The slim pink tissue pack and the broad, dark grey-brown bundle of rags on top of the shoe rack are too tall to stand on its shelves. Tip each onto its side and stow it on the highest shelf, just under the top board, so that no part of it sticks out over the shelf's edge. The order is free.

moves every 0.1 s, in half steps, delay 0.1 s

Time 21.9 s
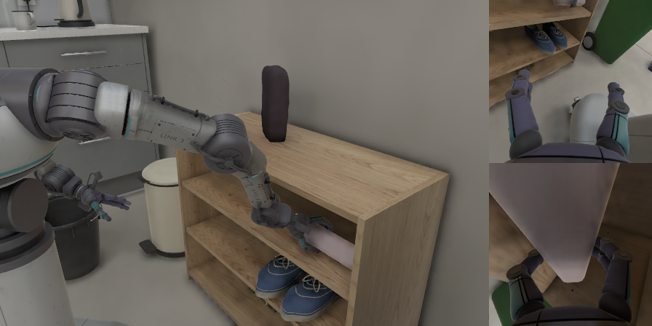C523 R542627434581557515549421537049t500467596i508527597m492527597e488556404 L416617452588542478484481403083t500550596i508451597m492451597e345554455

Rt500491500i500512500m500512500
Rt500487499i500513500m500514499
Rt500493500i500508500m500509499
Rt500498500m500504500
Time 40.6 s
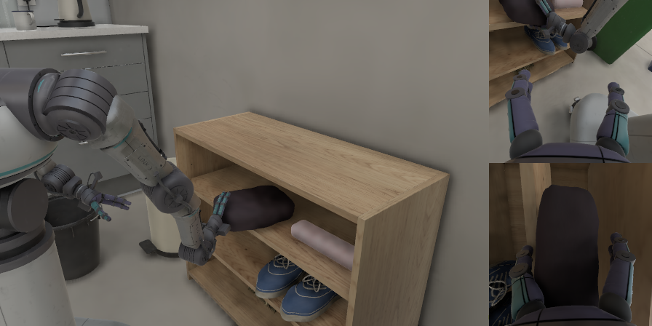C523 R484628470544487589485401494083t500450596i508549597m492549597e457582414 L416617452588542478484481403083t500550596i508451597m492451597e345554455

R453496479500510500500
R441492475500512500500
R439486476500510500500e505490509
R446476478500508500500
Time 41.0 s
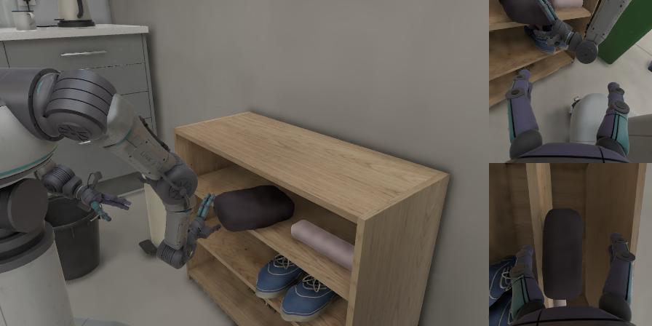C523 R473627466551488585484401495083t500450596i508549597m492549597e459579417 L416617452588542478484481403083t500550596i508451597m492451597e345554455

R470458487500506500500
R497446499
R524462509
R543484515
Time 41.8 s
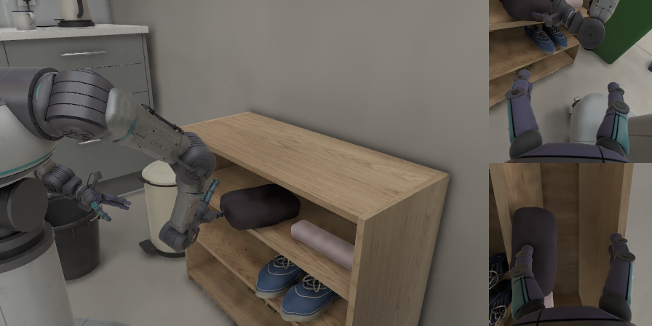C523 R480617468554488584484401496083t500450596i508549597m492549597e469569420 L416617452588542478484481403083t500550596i508451597m492451597e345554455

R552500517
R550500517
R550498517
R548498518
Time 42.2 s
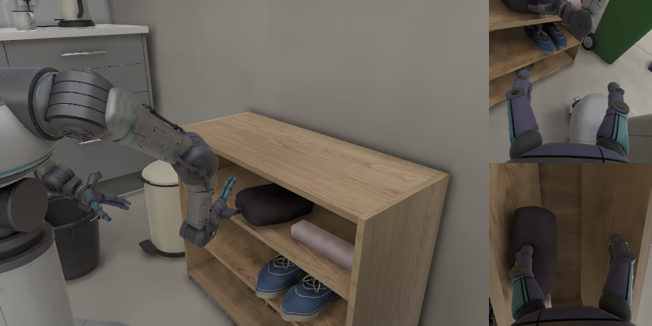C523 R491617472554488584484401496083t500450596i508549597m492549597e470569419 L416617452588542478484481403083t500550596i508451597m492451597e345554455

R540500514
R530500509
R516500505
Rt500501501
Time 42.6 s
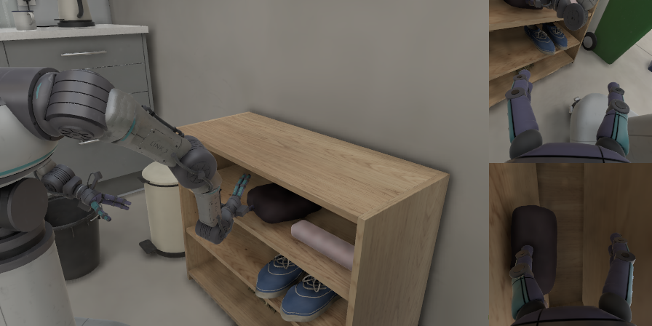C523 R499617474554488584484401496083t500450596i508549597m492549597e469570419 L416617452588542478484481403083t500550596i508451597m492451597e345554455

hold
hold
R484498495
R465500488
R450500481502500499500
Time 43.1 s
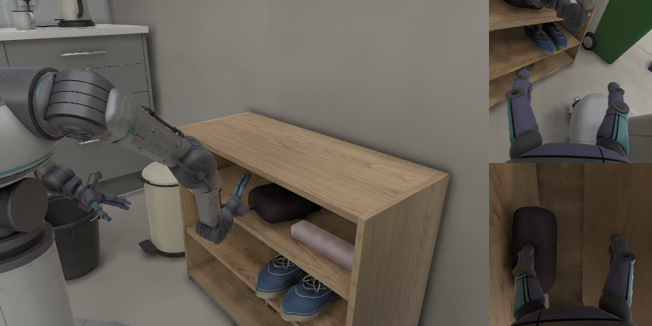C523 R498617474554488584484401496083t500451597i508549597m492549597e469570419 L416617452588542478484481403083t500550596i508451597m492451597e345554455

R436500477
R431500476e500500500
R434500477
R446500482
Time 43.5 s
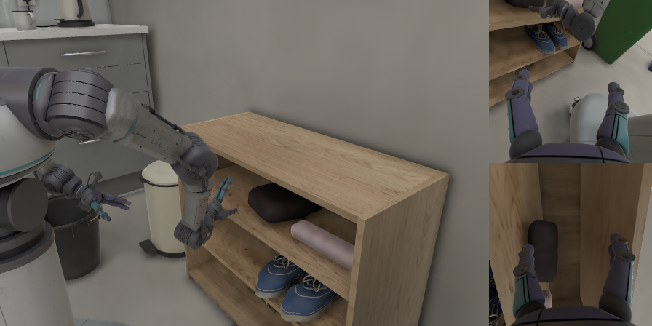C523 R485617469554487583484401495083t500451597i508549597m492549597e470569420 L416617452588542478484481403083t500550596i508451597m492451597e345554455

R460500486
R478500490
hold
hold
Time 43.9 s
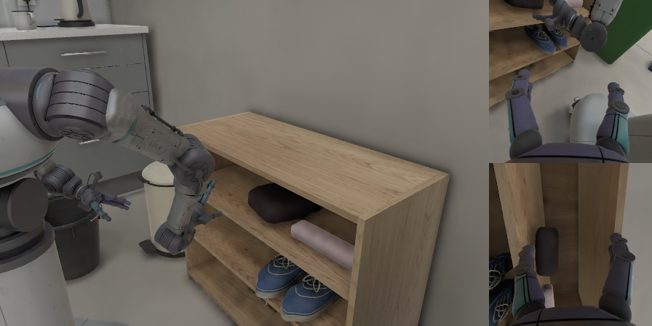C523 R476617466554487583484401495083t500451597i508549597m492549597e468570420 L416617452588542478484481403083t500550596i508451597m492451597e345554455

hold
hold
hold
hold
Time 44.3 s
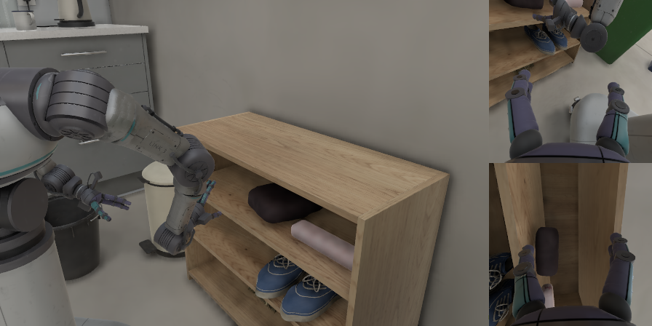C523 R476617466554487583484401495083t500451597i508549597m492549597e468570420 L416617452588542478484481403083t500550596i508451597m492451597e345554455

hold
hold
hold
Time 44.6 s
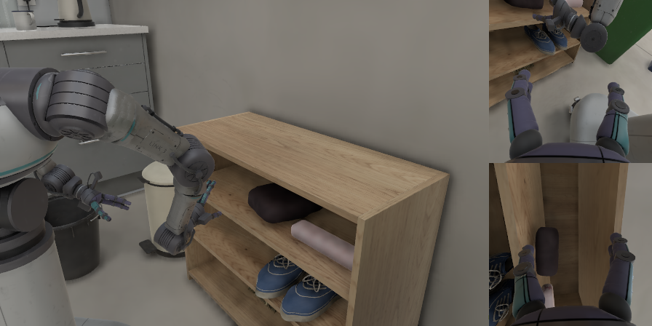C523 R476617466554487583484401495083t500451597i508549597m492549597e468570420 L416617452588542478484481403083t500550596i508451597m492451597e345554455

hold
hold
hold
hold
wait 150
done
